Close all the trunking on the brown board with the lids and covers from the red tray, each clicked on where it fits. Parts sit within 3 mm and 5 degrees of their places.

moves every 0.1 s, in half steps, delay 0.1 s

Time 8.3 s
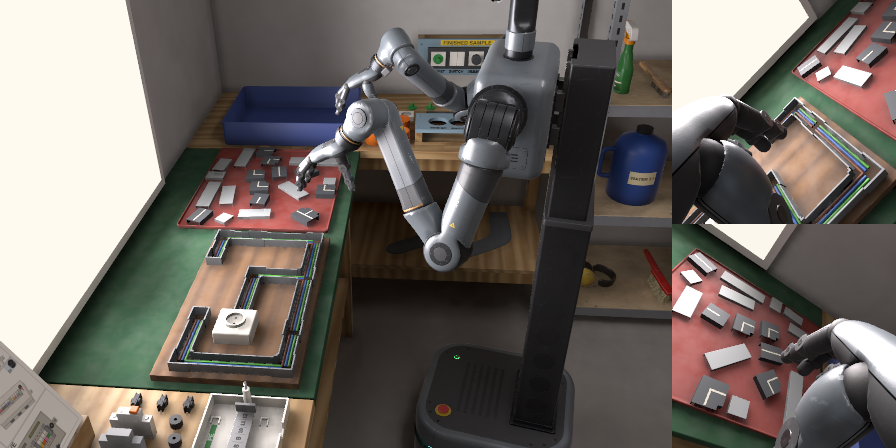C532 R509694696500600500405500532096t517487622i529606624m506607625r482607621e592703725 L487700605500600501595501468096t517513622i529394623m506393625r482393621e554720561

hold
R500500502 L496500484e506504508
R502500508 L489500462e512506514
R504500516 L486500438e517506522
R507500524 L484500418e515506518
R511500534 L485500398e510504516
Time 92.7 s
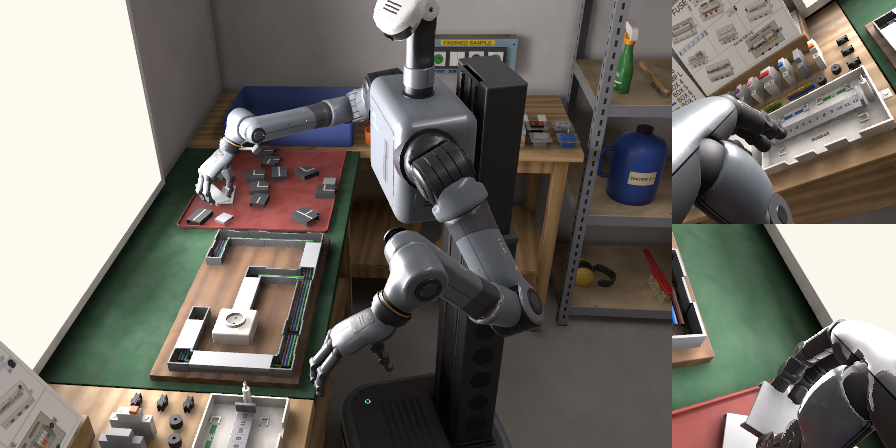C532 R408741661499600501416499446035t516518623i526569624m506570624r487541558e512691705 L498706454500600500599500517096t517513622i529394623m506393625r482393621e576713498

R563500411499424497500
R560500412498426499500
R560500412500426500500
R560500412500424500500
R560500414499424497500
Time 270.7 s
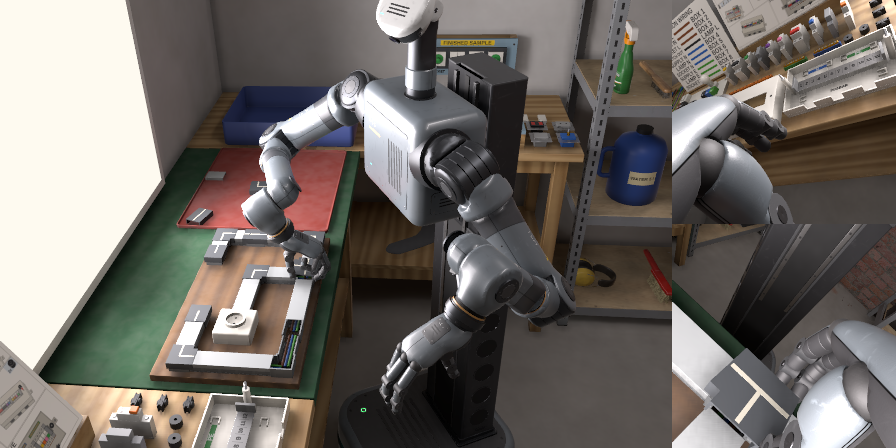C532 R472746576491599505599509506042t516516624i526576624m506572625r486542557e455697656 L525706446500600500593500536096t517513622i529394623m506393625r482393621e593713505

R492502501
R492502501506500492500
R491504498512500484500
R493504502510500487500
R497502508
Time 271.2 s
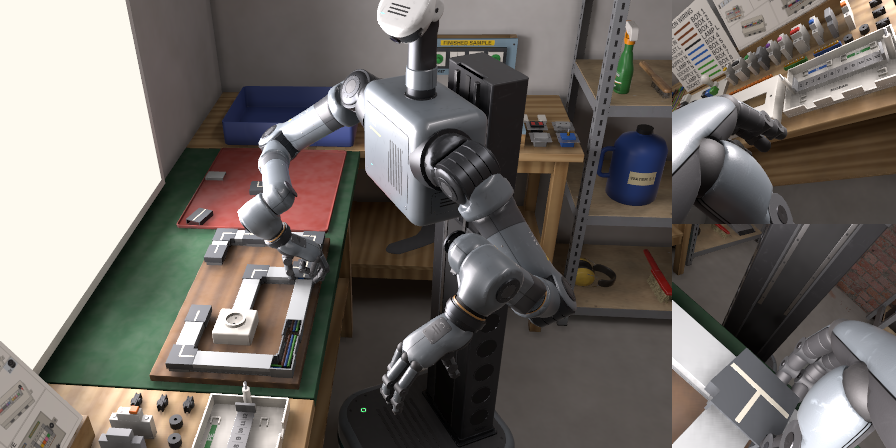C532 R472747576497600509600503506042t516516623i526576624m506572625r486542557e454698654 L525706446500600500593500536096t517513622i529394623m506393625r482393621e593713505

R498504509498500499500
R498504506496500499500
R498506503492500497500
R498506503491500495500
R498506503490500497500
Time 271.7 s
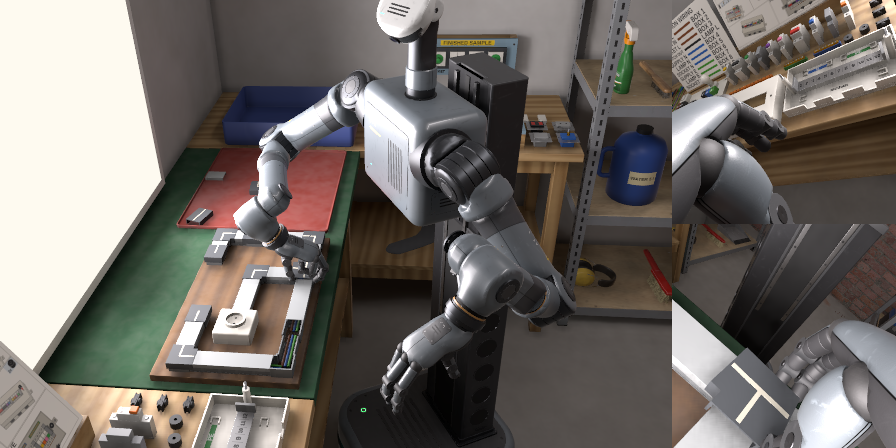C532 R472748577500600508600499506042t516516623i526576624m506572625r486542557e455698655 L525706446500600501593500536096t517513622i529394623m506393625r482393621e593713505

R499506502490500500500
hold
hold
hold
Rt503518497i499491499m500491497
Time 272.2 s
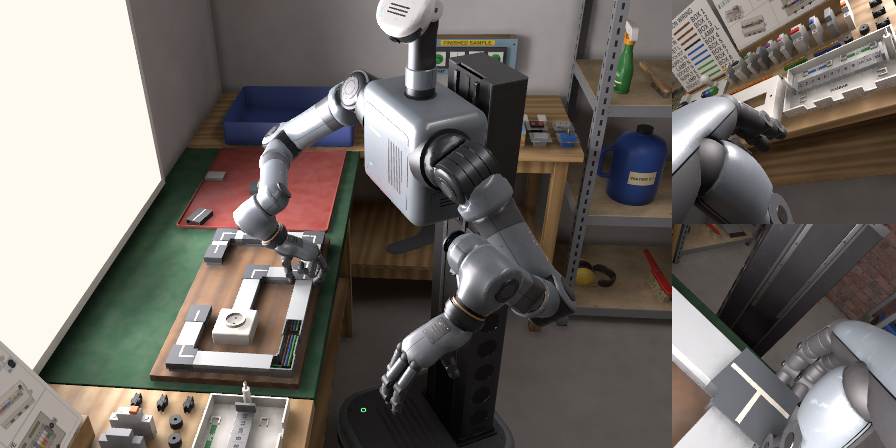C532 R472749577501600501600499506042t516516623i526576624m506573625r486542557e457698658 L525706446500600500593500536096t517513622i529394623m506393625r482393621e593713505

Rt499500500i500499500m500499500
Rt500499500i500501500m500501500
Rt500499500i500501500m500501500
Rt500499500i500502500m500502500
Rt500498500i500502500m500502500
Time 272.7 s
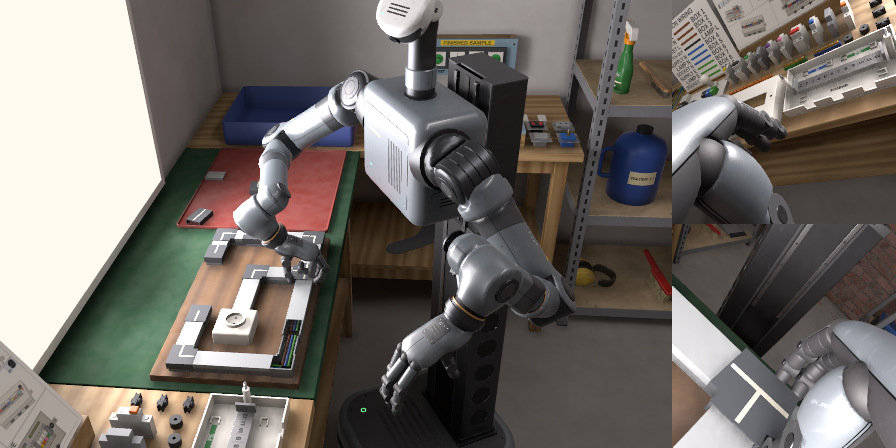C532 R472749577501600501600499506046t516514624i526578625m506575625r486542557e457698658 L525706446500600500593500536096t517513622i529394623m506393625r482393621e593713505

Rt501492500i501508500m500510500r500499504
Rt501492500i501511500m500512500r500499505
Rt501495500i501508500m500509500r500499505
Ri500501500r500499505
R501496498r500499505
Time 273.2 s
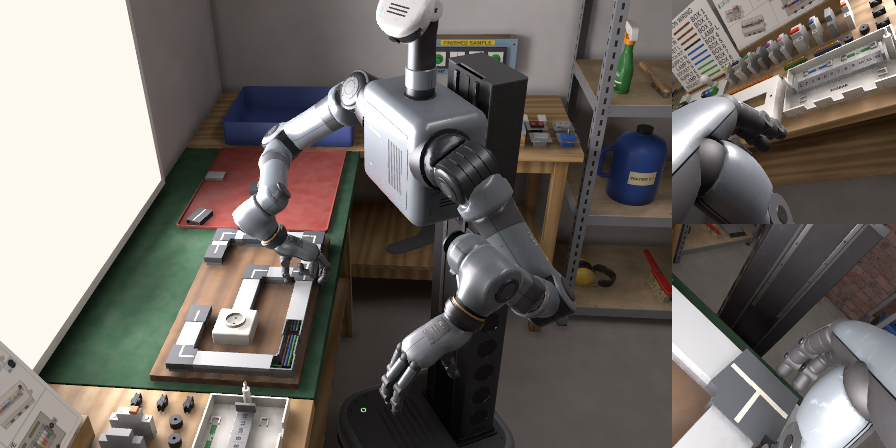C532 R471749577501600501600499506065t516506624i527589625m506587625r487541562e457698658 L525706446500600500593500536096t517513622i529394623m506393625r482393621e593713505

R500490497t500501500
R500480497i500499500
R500468497i500499500
R491468505499500504500
R477482520499500512500
